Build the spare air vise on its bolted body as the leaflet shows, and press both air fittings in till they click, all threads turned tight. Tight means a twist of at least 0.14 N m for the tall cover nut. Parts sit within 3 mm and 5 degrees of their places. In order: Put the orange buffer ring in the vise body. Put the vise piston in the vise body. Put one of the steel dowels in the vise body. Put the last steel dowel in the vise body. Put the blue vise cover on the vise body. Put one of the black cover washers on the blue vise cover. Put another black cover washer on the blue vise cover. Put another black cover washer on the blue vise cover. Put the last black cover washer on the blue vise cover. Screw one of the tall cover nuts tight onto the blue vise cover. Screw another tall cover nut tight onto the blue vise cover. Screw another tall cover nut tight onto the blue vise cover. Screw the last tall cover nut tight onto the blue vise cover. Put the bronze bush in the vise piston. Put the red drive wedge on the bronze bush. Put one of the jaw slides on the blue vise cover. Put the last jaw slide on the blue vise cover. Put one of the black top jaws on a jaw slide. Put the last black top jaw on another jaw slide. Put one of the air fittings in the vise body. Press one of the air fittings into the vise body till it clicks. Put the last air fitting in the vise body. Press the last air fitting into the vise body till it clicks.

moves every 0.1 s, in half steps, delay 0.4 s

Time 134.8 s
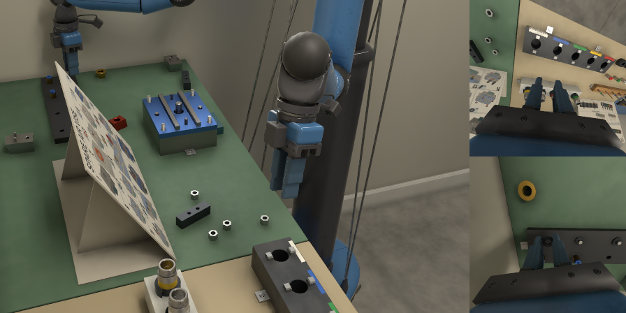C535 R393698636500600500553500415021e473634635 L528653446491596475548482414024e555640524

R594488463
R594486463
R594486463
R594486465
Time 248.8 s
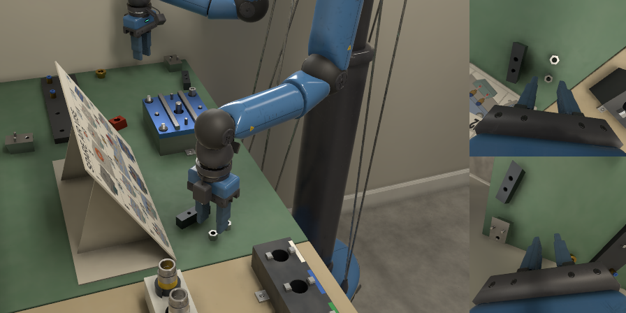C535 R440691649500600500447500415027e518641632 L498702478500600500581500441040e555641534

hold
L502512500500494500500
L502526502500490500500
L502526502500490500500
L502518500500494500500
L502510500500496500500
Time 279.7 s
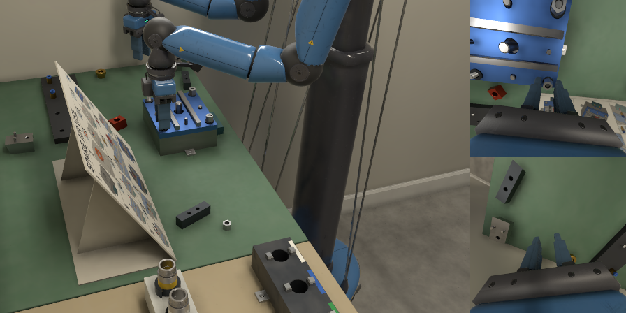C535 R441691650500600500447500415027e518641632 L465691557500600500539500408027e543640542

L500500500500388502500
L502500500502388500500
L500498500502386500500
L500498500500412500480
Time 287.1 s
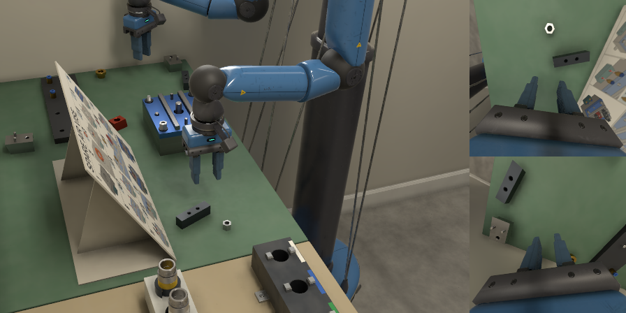C535 R441691650500600500447500415027e518641632 L495695506499600501409500458040e566641542

L523522459500464500500
L513524476500480498500
L505522491498492498500
hold
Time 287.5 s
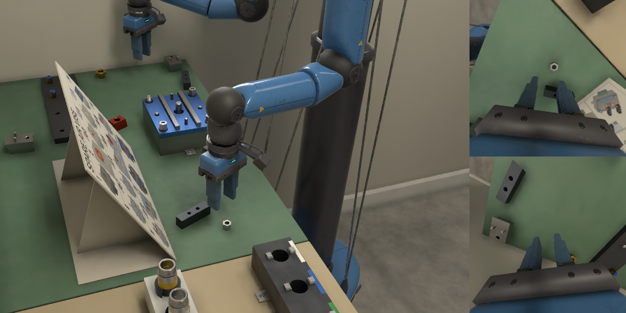C535 R441691650500600500447500415027e518641632 L503698491500600500437500422040e565641543

L500502500
L500500500
hold
hold
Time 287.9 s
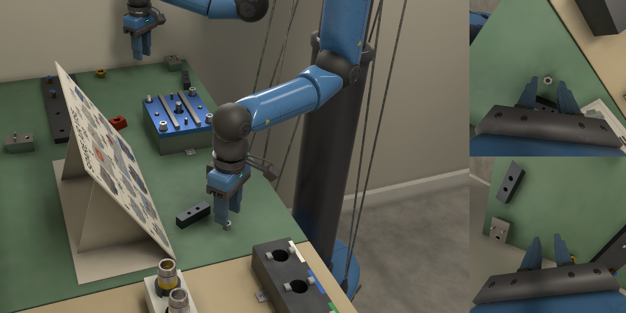C535 R441691649500600500447500415027e518641632 L506703487500600500449500414040e563641542

L500514500
L500526500
L500526500500498500500
L500518500
L500508500
L500502500
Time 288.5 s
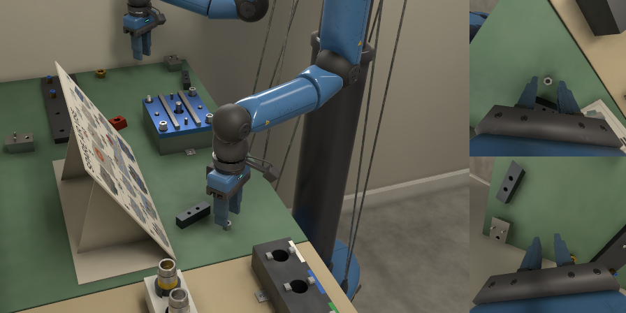C535 R441691650500600500447500415027e518641632 L506705487500600500448500414040e563641542

hold
L500500500500500500468
hold
hold
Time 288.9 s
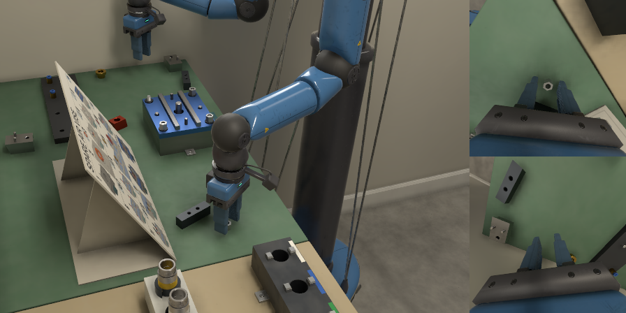C535 R440691650500600500447500415027e518641632 L506709487500600500449500414040e563641542

hold
hold
hold
hold
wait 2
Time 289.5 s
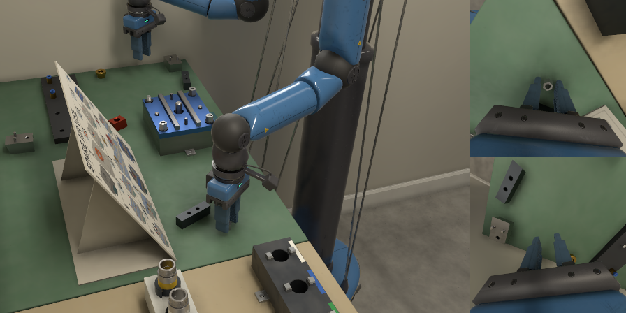C535 R441691650500600500447500415027e518641632 L506709487500600500449500414021e563641542

hold
L499480504500498500500
L494462513500492500500
L479456541500476500500
L465460569500460500500
L458464582502454500500
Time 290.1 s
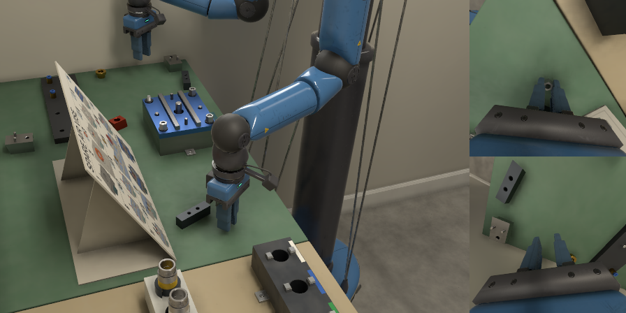C535 R441691650500600500447500415027e518641632 L506709487500600500449500414016e563641542

L455466585502450502500
L455468587502448502500
L455468587502450500500
L455468587502450500500
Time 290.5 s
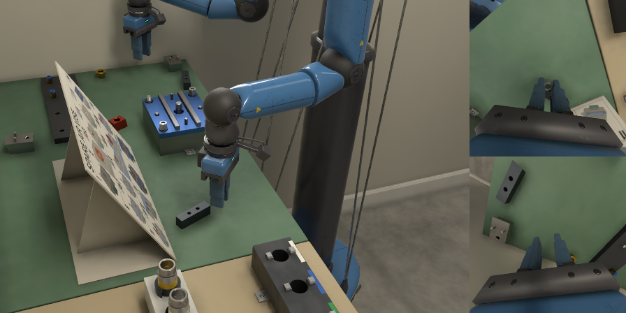C535 R441691650500600500447500415027e518641632 L500699498500600499470499405016e566641543

L455468587502448500500
L453468587502448502500
L453470589502448502500
L453474589502448500500
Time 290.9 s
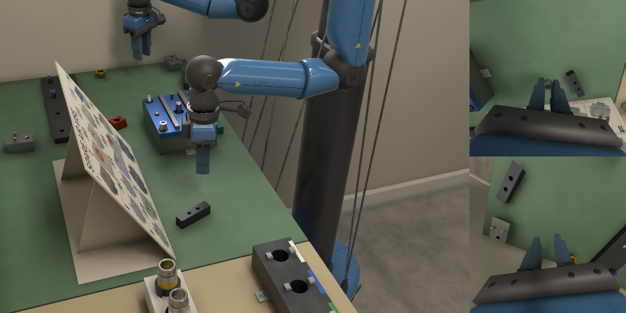C535 R441691650500600500447500415027e518641632 L490692517500600499508499400016e567641541

L451480589502448500500
L452484591502448500500
L452488591502446500500
L452492591502446500500
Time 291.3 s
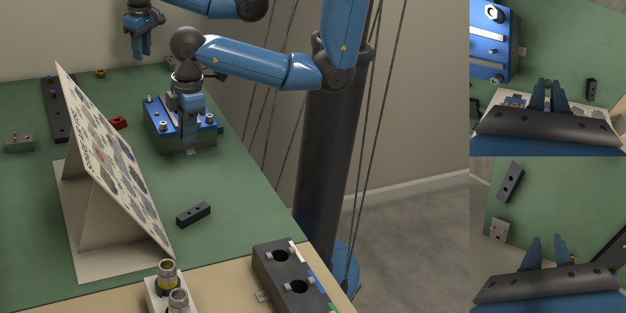C535 R441691650500600500447500415027e518641632 L481685536500600499546500411016e561641539

L452496591500446502500
L452498591500446502500
L452498591502446500500
L453498589502448500500
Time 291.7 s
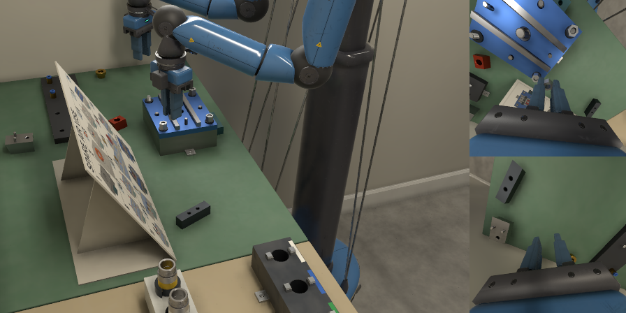C535 R440691650500600500447500415027e518641632 L470682556500600500577500437016e548640541

L455500585502452502500
L463506569500460502500
L474514550500470500500
L486518528502484502500
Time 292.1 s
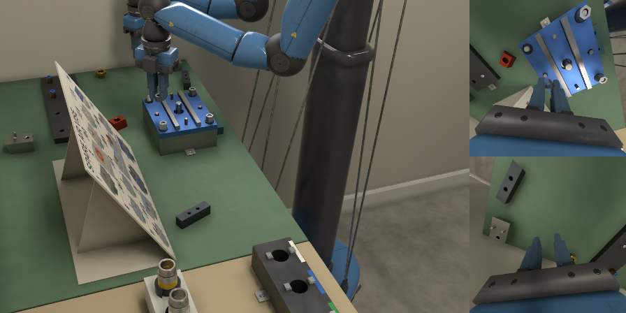C535 R441691650500600500447500415027e518641632 L460682576500600500596499473016e535637548

L493518511502494502500
L500512500
L500504498
hold
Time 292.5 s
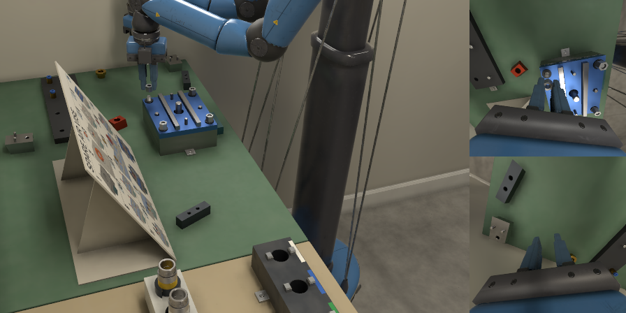C535 R440691650500600500447500415027e518641632 L453684590500600499600500500016e525632556

hold
hold
L500502502
L502506502
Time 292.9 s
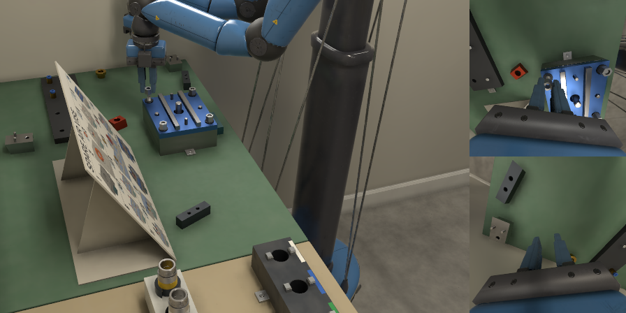C535 R441691649500600500447500415027e518641632 L452686590500600500600500501016e525632556

L502508500
L500508500
L500508500
L500508500
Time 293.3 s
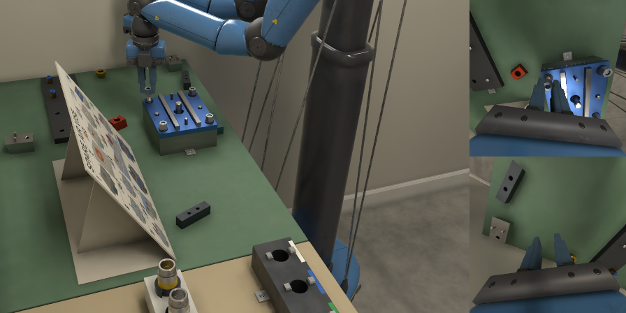C535 R440691650500600500447500415027e518641632 L452687591500600500600500501016e524632556

L500510500
L500508500
L500504500
hold
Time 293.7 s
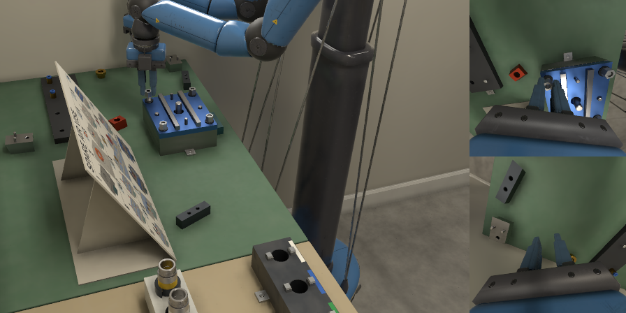C535 R440691650500600500447500415027e518641632 L452689591500600500600500501016e525632556

hold
L498504500500548500500
L498504500500596500500
L498504500500612500500
L498504500500612500500
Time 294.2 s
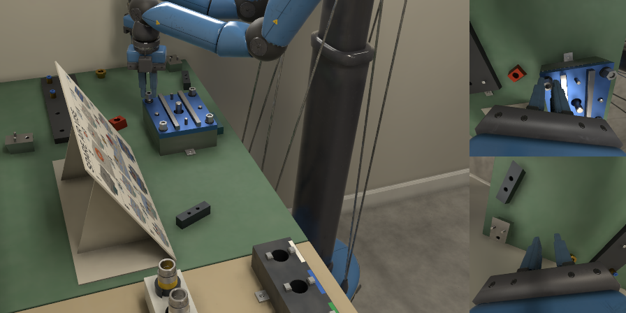C535 R441691650500600500447500415027e518641632 L453690591500600500600500501016e525632556

L498502500500612500500
L498502500500614500500
L498502500500614500500
L498502500500614500500
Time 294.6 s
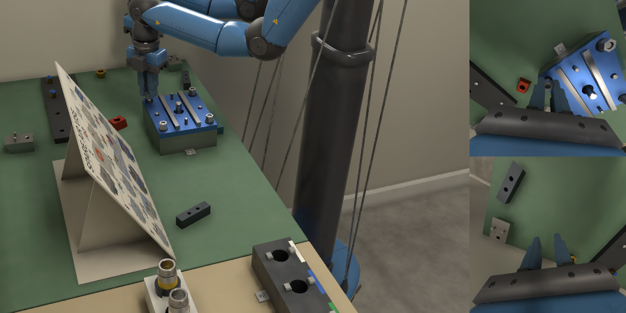C535 R441691650500600500447500415027e518641632 L453690591500600500585500447016e524632556

L498502500500614500500
L498502500500614500500
L498502500500614500500
L498502500500614500500
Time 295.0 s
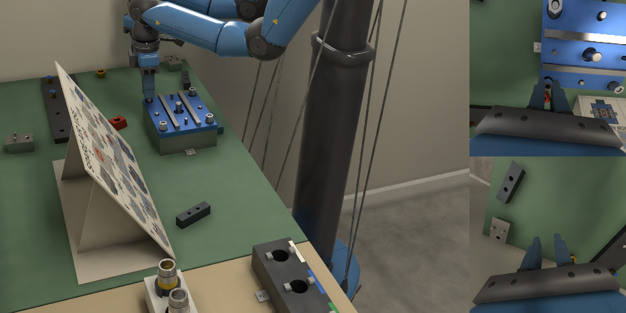C535 R441691650500600500447500415027e518641632 L453690591500600500515500401016e524632556

L498502500500614500500
L498502500500612500500
L498502500500614500500
L498502500500614500500
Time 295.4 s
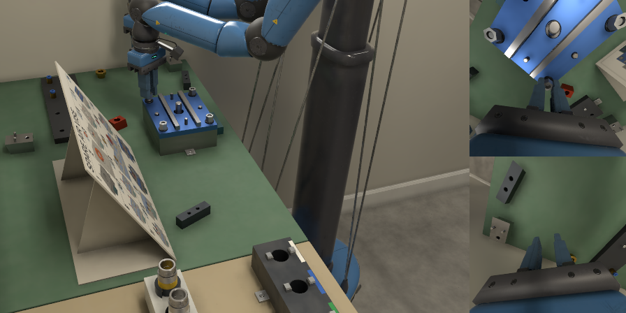C535 R441691650500600500447500415027e518641632 L453690591500600500434500425016e524632556

L498502500500614500500
L498502500500614500500
L498502500500612500500
L498502500500612500500
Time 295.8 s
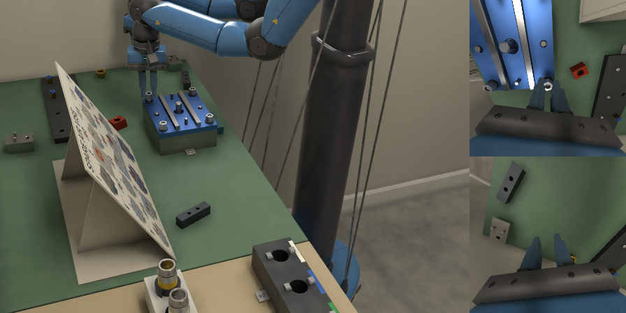C535 R441691650500600500447500415027e518641632 L453690591500600500400500501016e524632556

L498502500500614500500
L498502500500606500500
L498502500500566500500
L498500500500524500500
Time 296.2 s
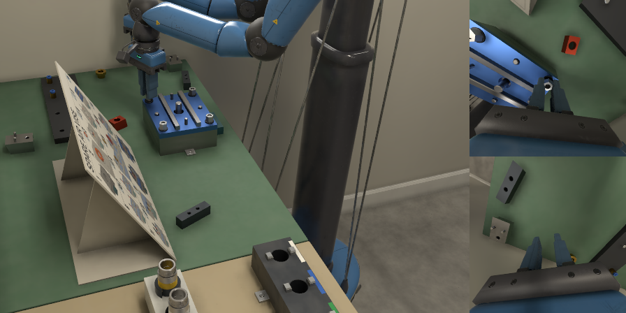C535 R441691650500600500447500415027e518641632 L453690591500600500435500576016e525632556

hold
hold
L498502500500500500511
hold
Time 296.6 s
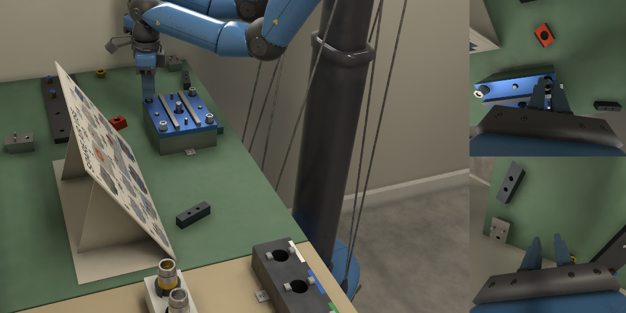C535 R441691650500600500447500415027e518641632 L453690591500600500500500600016e525632556

hold
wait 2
L500500500
L502498500500492500500
L502498500500452500500
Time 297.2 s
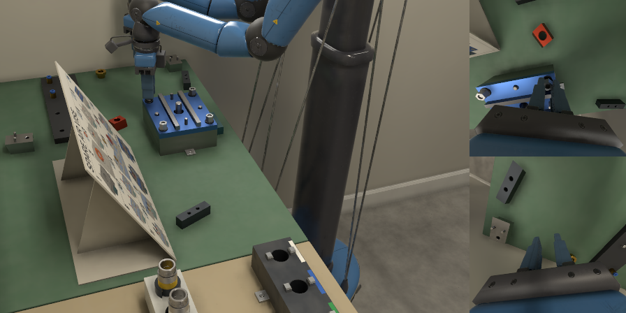C535 R441691650500600500447500415027e518641632 L453690591500600500503500600022e525632556

L500500500500408500500
L500500500500390500500
L500500500500388500500
L500500500500386500500
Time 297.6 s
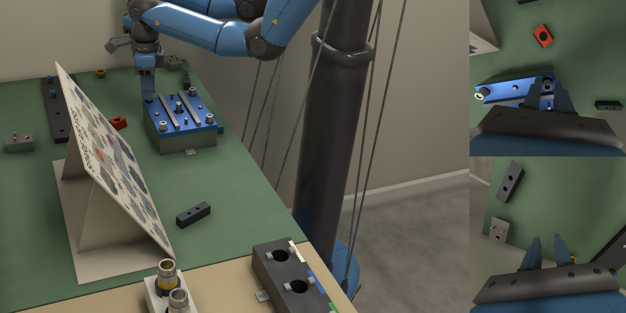C535 R440691650500600500447500415027e518641632 L452691591500600500495500600027e525632556

L500500500500386500500
L502500500500388500500
L502498500500386500500
L500498500500386500500
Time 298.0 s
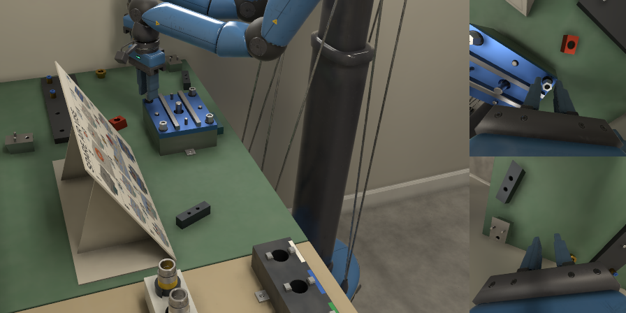C535 R440691650500600500447500415027e518641632 L452691591500600500423500564027e525632556

L500500500500388500500
L500500500500386500500
L500500500500386500500
L500500500500386500500
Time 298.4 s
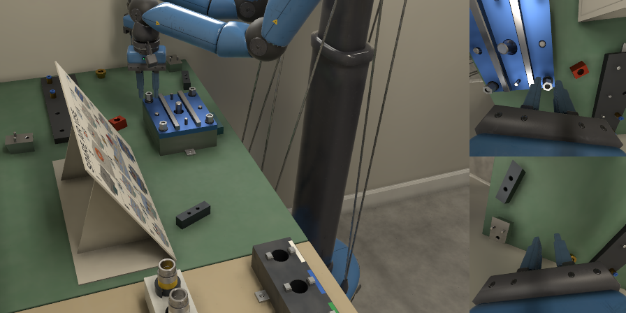C535 R441691650500600500447500415027e518641632 L453690591500600500402500481027e525632556

L500500500500386500500
L500498500500388500500
L500498500500388500500
L500500500500386500500
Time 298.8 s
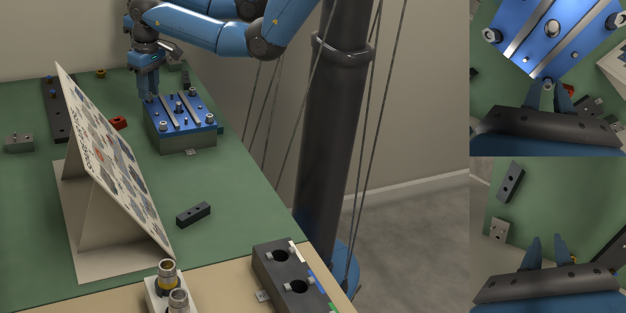C535 R440691650500600500447500415027e518641632 L452691591500600500451500413027e525632556

L500500500500386500500
L500500500500386500500
L500500500500386502500
L500500500500388502500
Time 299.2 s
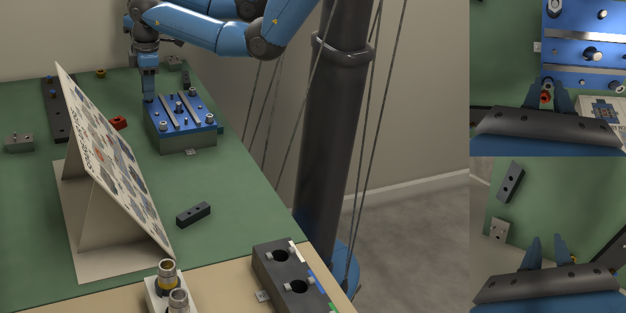C535 R441691650500600500447500415027e518641632 L452690591500600500535500406027e524632556

L502500500500388500500
L502500500500386500500
L500498500500394500480
L500498500500436500500
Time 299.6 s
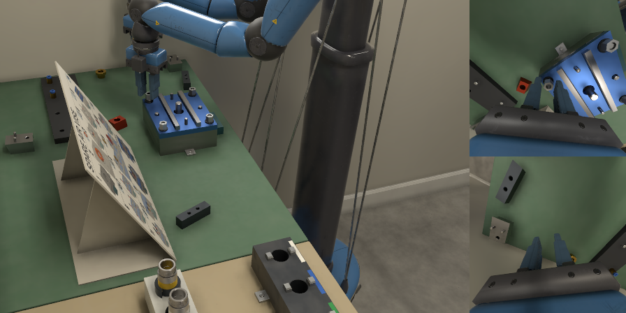C535 R440691650500600500447500415027e518641632 L452691591500600500594500467027e524632556

L500500500500478500500
hold
hold
hold
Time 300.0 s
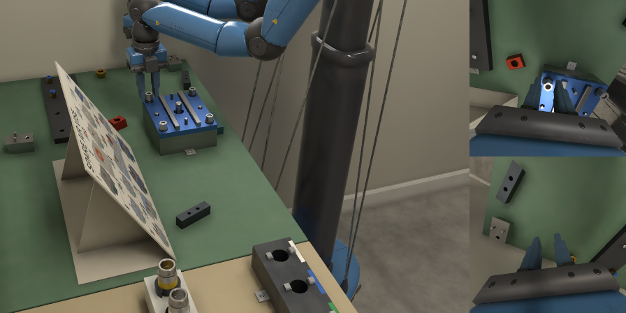C535 R441691650500600500447500415027e518641632 L452690591500600500590500544027e524632556

L500500500500508500500
L500500500500548502500
L500500500500592502500
L500500498500610500500
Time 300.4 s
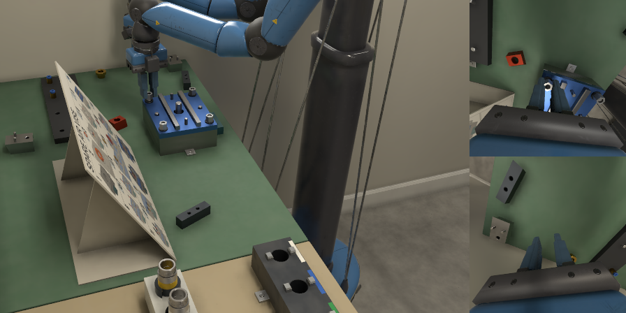C535 R441691650500600500447500415027e518641632 L453690591500600500588500548016e524632556

L498500498500612500500
L498500498500614500500
L498500498500614500500
L498500500500612500500
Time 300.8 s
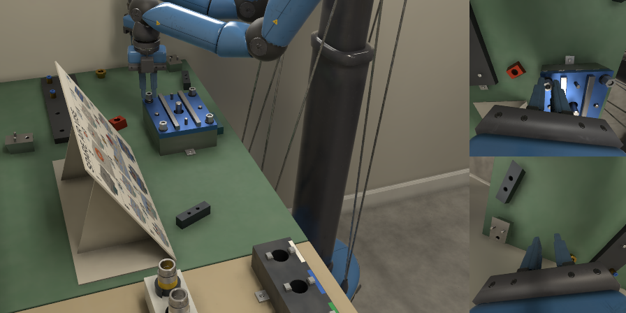C535 R441691650500600500447500415027e518641632 L453690591500600500600500502016e525632556

L498500500500614500500
L498500500500614500500
L498500500500612500500
L498500500500614500500
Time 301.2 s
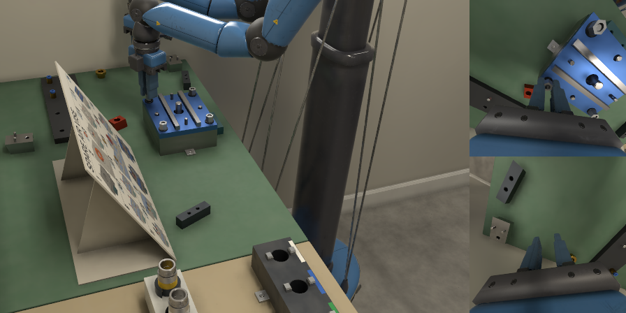C535 R441691650500600500447500415027e518641632 L453691591500600500566500425016e525632556

L498500500500614500500
L498500500500614500500
L498500500500614500500
L498500500500614500500
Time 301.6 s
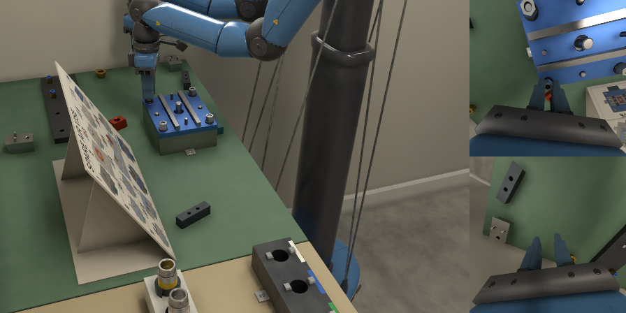C535 R441691650500600500447500415027e518641632 L453691591500600500486500401016e525632556

L498500500500614500500
L498500500500612500500
L498500502500612500500
L498500502500614500500
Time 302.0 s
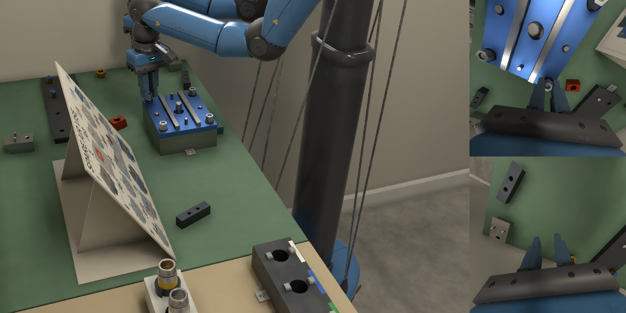C535 R441691650500600500447500415027e518641632 L453691590500600500415500448016e525632556

L498500502500614500500
L498500500500614500500
L500500500500614500500
L500500500500614500500
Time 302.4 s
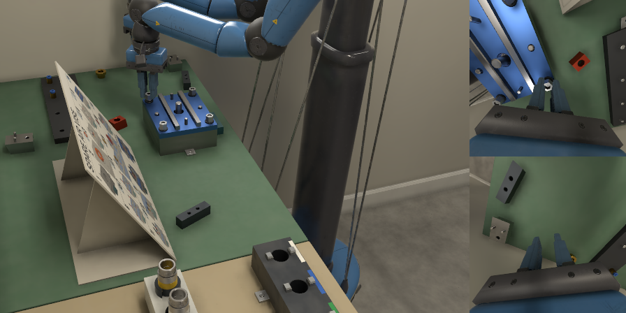C535 R441691650500600500447500415027e518641632 L453691590500600500405500531016e524632556

L500500500500606500500
L500500500502564500500
L500500500500522500500
L500500500500504500500
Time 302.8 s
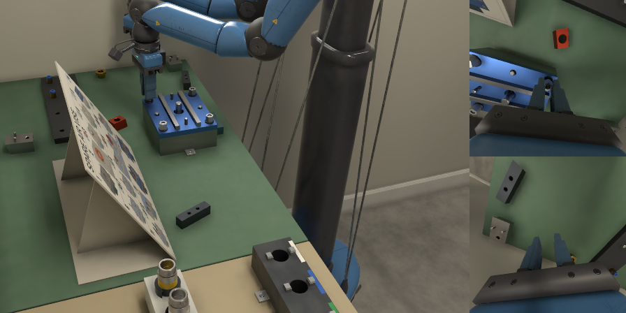C535 R441691650500600500447500415027e518641632 L452691590500600499463500593016e525632556

hold
L500500500500500500511
hold
hold
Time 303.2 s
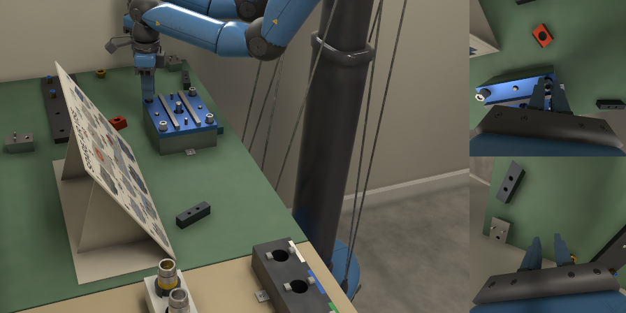C535 R441691650500600500447500415027e518641632 L452691591500600500503500600016e525632556

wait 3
L500500500500492500500
L500500500500452500500
L500500500500408500500
L500498500500390500500
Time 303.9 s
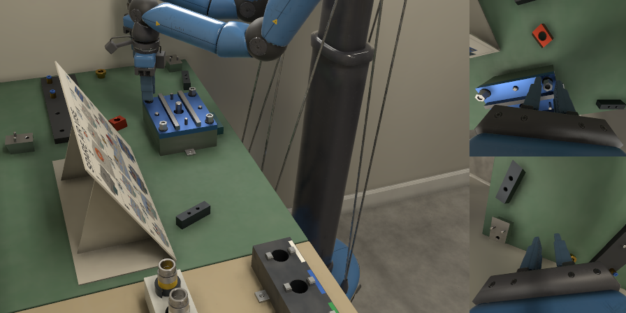C535 R441691650500600500447500415027e518641632 L452691591500600500503500600027e525632556

L500498500500386500500
L500500500500386500500
L502500500500388500500
L502500500500386500500
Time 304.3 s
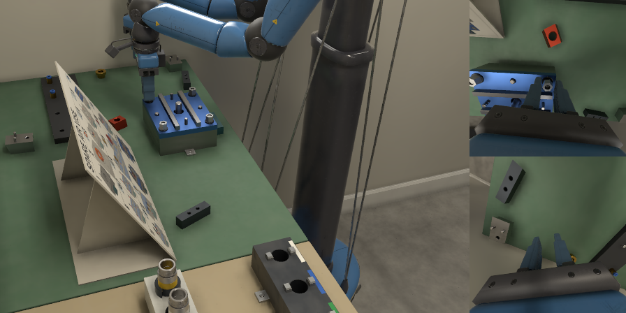C535 R440691650500600500447500415027e518641632 L452691591500600500467500594027e524632556

L500500500500386500500
L500500500500388500500
L500498500500388500500
L500500500500386500500
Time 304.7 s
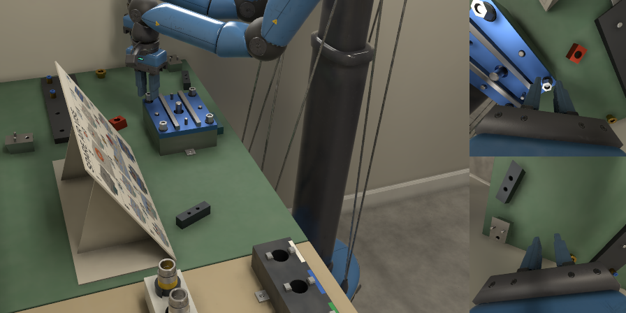C535 R440691650500600500447500415027e518641632 L452691590500600500406500535027e525632556

L500500500500386500500
L500500500500386500500
L500498500500386500500
L500498500500388500500
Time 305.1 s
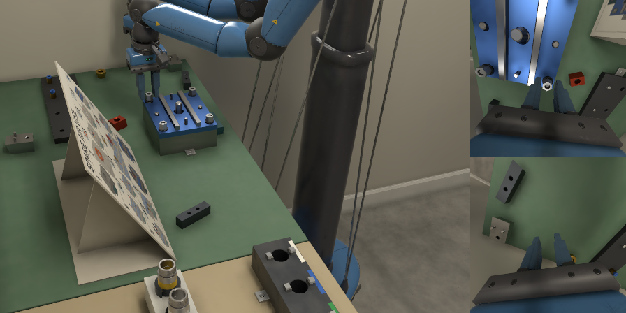C535 R441691650500600500447500415027e518641632 L452691590500600500413500451027e525632556

L500500500500388500500
L502500500500386500500
L502500500500386500500
L500500500500386500500
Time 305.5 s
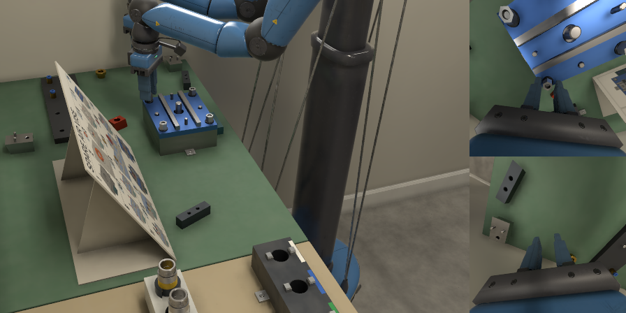C535 R440691650500600500447500415027e518641632 L452691590500600500482500402027e525632556

L500500500500386502500
L500498500500386502500
L500500500502386500500
L500500500502388500500
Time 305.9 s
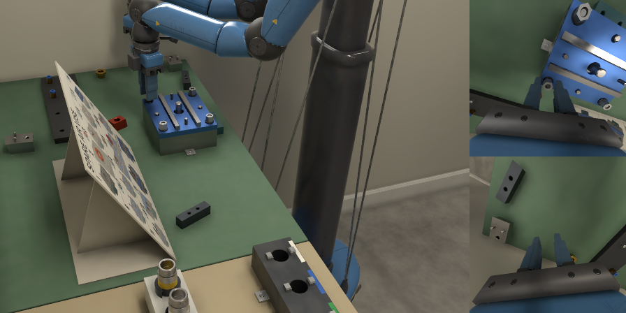C535 R440691650500600500447500415027e518641632 L452691590500600500563500423027e524632556

L500500500500396500480
L500500500500436500500
L500498500500478500500
hold
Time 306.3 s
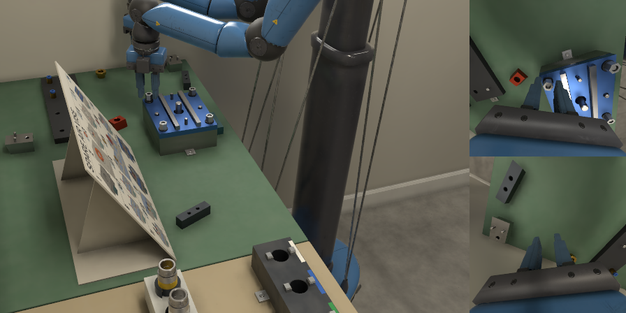C535 R441691650500600500447500415027e518641632 L452691591500600500600500499027e525632556

L500500500
hold
L500500500500508500500
L500500500500548500500
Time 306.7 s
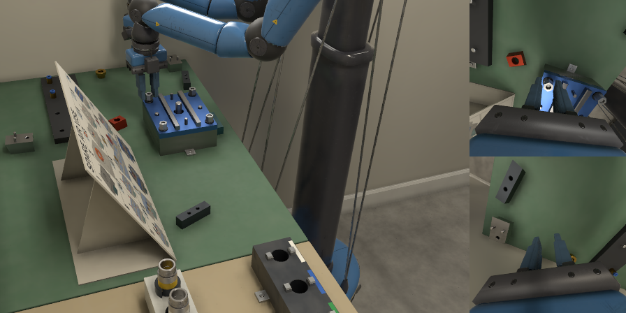C535 R440691650500600500447500415027e518641632 L452691591500600500588500548019e525632556

L500500500500592500500
L500500500500610500500
L498500500500612502500
L498500498500612502500
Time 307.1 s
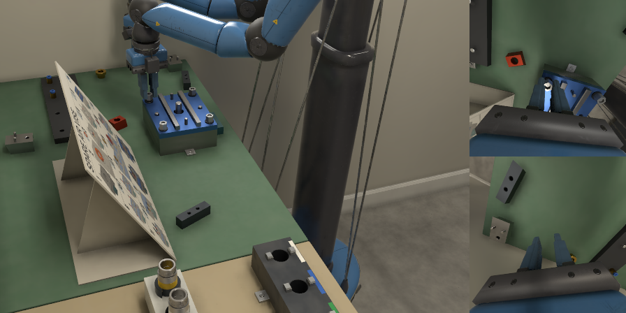C535 R441691650500600500447500415027e518641632 L453691591500600500589500546016e525632556

L498500498500614500500
L498500500500614500500
L498500500500614502500
L498500500500614500500
